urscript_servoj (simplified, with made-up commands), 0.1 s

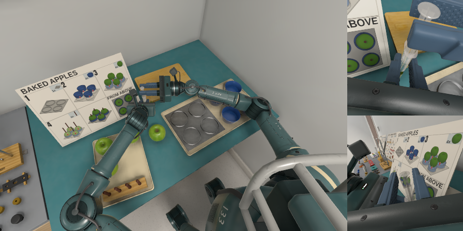R joints 76 27 -71 76 -45 17 -58, 649 31 206, 49 87 0, 87 -49 0, 27. L joints 95 30 -94 89 -118 41 41, 645 33 122, 69 -44 -58, -54 -84 1, 15. Torso joints 251. Base. Camera 195 177 774, 42 -29 -86, -54 -84 2
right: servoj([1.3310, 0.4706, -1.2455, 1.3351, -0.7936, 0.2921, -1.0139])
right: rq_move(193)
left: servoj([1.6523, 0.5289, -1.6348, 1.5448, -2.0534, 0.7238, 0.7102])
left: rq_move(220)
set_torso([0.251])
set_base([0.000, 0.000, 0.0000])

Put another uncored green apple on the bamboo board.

right: servoj([1.2484, 0.4613, -1.1995, 1.3274, -0.7988, 0.3041, -1.0832])
left: servoj([1.6520, 0.5293, -1.6351, 1.5459, -2.0540, 0.7242, 0.7108])
left: rq_move(255)
set_base([0.000, 0.000, 0.0003])
